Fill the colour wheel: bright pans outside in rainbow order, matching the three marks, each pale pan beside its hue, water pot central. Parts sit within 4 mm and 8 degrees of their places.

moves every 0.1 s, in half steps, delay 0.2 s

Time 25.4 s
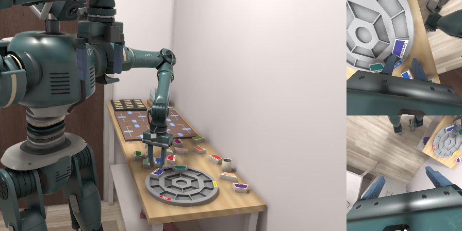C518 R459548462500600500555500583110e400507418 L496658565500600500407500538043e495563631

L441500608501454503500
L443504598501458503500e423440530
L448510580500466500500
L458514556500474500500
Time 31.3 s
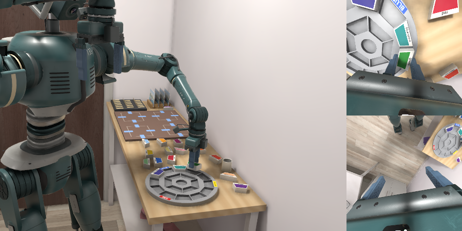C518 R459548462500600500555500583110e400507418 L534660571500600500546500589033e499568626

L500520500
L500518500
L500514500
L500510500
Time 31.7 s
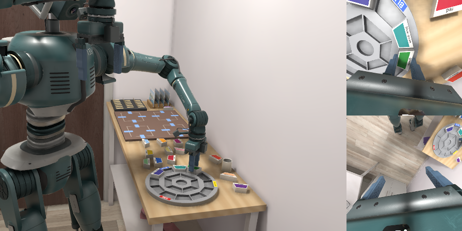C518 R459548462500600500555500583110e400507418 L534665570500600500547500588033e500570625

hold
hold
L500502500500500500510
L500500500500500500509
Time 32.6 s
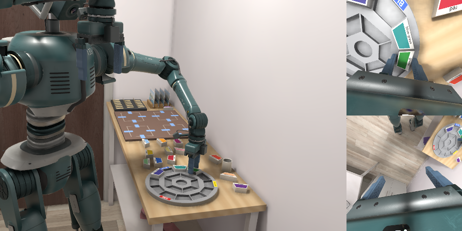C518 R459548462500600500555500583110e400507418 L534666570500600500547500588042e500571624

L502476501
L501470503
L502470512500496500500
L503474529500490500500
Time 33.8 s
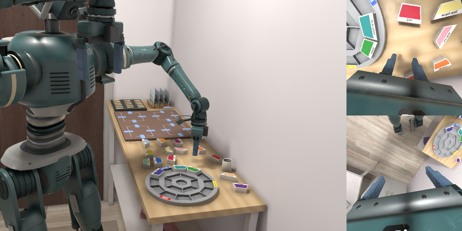C518 R459548462500600500555500583110e400507418 L538658600500600500511500599042e490557635

L513500624502454501500
L513500622502454501500
L512502621500456500500
L512504619500458500500
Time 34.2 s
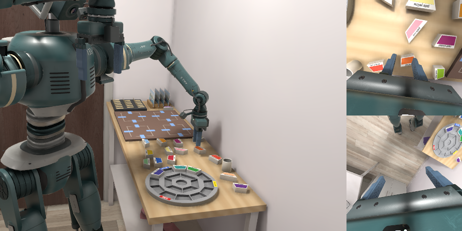C518 R459548462500600500555500583110e400507418 L541658627500600500477500597042e486552637

L512508604500462500500
L509512584500468500500
L507512557502478501500
L504512534503488499500
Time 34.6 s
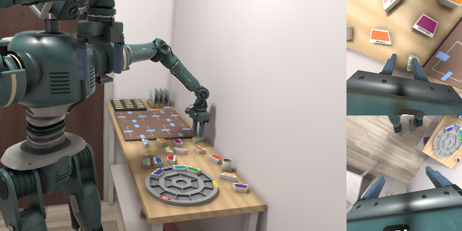C518 R459548462500600500555500583110e400507418 L543658653500600499447501585042e488556636

L502512516
L500512506500498500500
L499510502
L500508500
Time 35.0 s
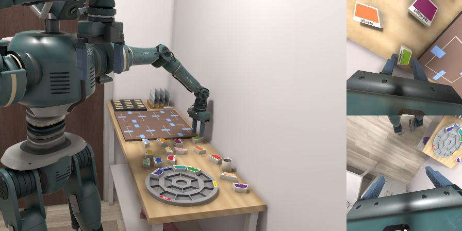C518 R459548462500600500555500583110e400507418 L544661661500600500438500579042e491561634

hold
hold
L500500500
hold
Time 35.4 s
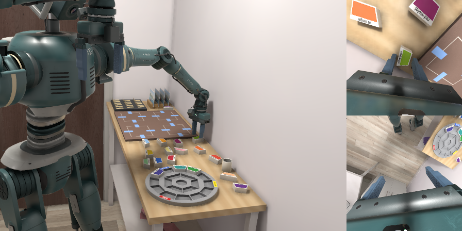C518 R459548462500600500555500583110e400507418 L544663661500600500438500578042e492562633

L500502500
L500510500
L497518501500502500500
L497522501
L499520502
L500514500
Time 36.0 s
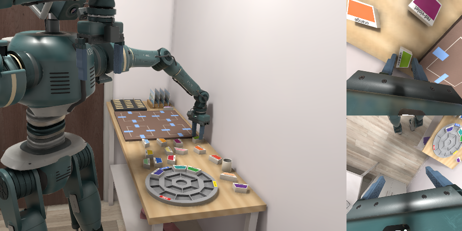C518 R459548462500600500555500583110e400507418 L544665662500600500439500579042e492564633

L500506500500500500487
L500504500
hold
hold
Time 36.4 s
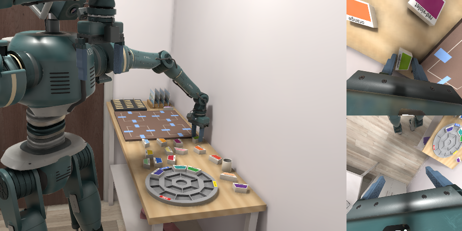C518 R459548462500600500555500583110e400507418 L544668662500600500439500579042e493567632

L500500500
hold
hold
hold
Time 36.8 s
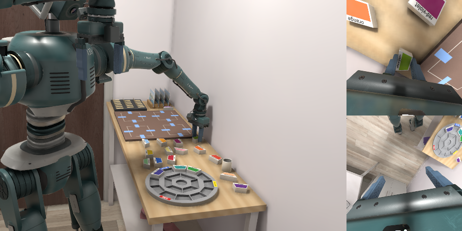C518 R459548462500600500555500583110e400507418 L544668662500600500439500579033e493567632

L500500500500500500495
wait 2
L500492500
L500482500
L500470500
L501462498500498500500
L502458486500494500500
L500460468500488500500
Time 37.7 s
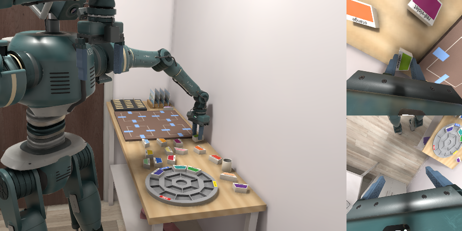C518 R459548462500600500555500583110e400507418 L544665662500600500439500579033e492564633

L500468442500476500500
L501478418500466500500
L501488390499454502500
L500496373499446502500
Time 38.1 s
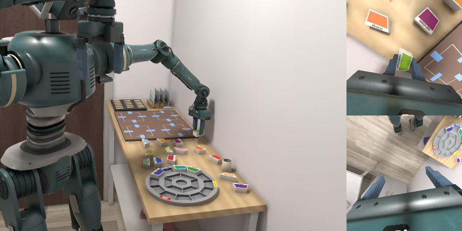C518 R459548462500600500555500583110e400507418 L544657655500600500431500572033e488555636

L501498364499442502500
L501500363500442500500
L501500363500442500500
L501500364499440502500
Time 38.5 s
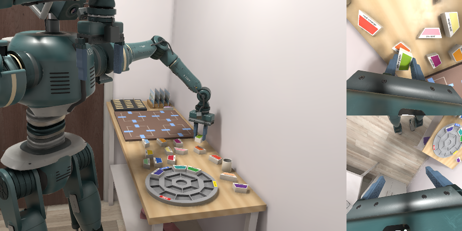C518 R459548462500600500555500583110e400507418 L544655628500600500409500542033e487552637

L501500364499440502500
L501500364500442500500
L501500364500442500500
L499500368500442500500
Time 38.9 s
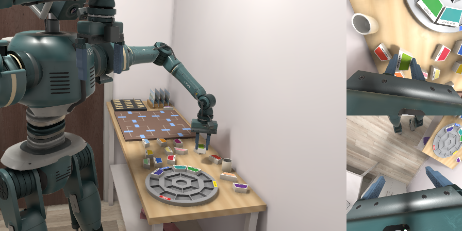C518 R459548462500600500555500583110e400507418 L544655598499600500400499499033e492559633

L501504384500450500500e538548453
L501506406500460500500
L500510435500472500500
L498512462498482499500
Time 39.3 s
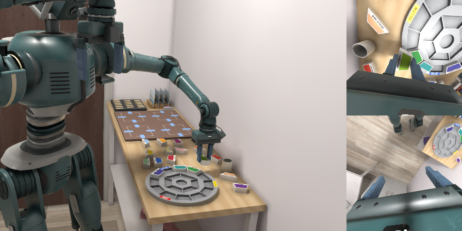C518 R459548462500600500555500583110e400507418 L544655570500600500408500460033e501571624

L500512485
L501512496500498500500
L500510500
L500508500
